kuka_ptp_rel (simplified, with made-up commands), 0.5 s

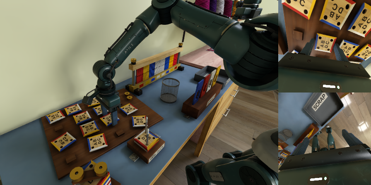R joints 113 35 -86 104 -67 102 -108, 400 -116 302, 0 0 -100, 0 -100 0, 110. L joints 111 21 121 98 -108 -50 7, 269 587 30, 0 1 -100, 91 41 0, 65. Torso joints 409. Base. Camera -196 607 439, 81 -25 -53, -29 -96 2

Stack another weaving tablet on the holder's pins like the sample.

L: GRIP(51.4)
